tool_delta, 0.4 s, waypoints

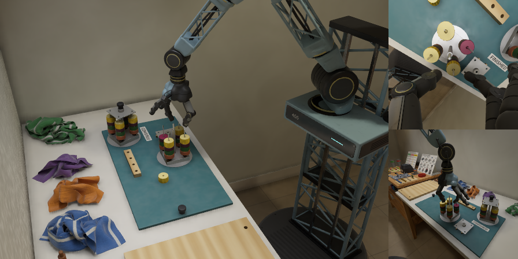R -67 928 1498, -1 100 1, -81 -2 59, 48, tips 0 -37 176, 30 115 164, 0 35 178, -30 115 165. Camera 1104, 0 55 84, 100 0 0

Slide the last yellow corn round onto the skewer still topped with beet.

R573474480500499514501t500500500i500508494m500500500r500508494
